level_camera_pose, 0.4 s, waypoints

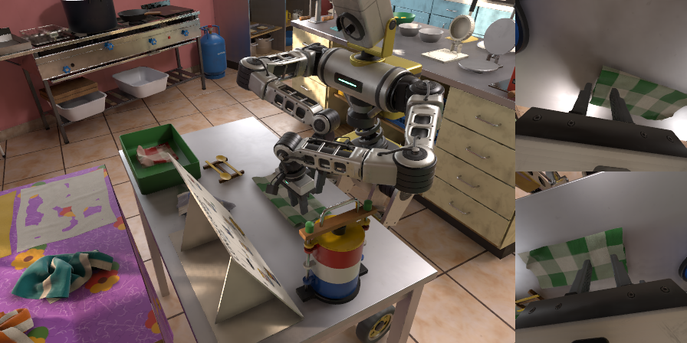R 146 676 927, -10 99 -3, 45 2 -89, 35. L 93 683 842, 15 98 11, -55 -1 84, 33. Base. Camera 757, -2 56 83, 100 4 0
R536669482490599497545502411035 L523671461515598511445499584033 B500500500

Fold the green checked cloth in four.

R542677472488599500545506411035 L523677462516598514455495589033
